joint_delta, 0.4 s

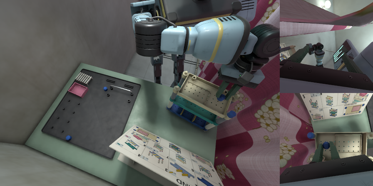R joints 141 12 -95 85 -83 98 -77, 529 -46 287, 28 -19 -94, -54 -84 1, 22. L joints -24 4 3 143 -12 52 104, 253 223 224, 55 -24 80, -81 9 58, 110. Torso joints 430. Base. Camera 682 -383 741, -45 6 -89, 20 98 -3

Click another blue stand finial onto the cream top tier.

R509374499375513496482478 L501501501504500497501500 T498 B500500500
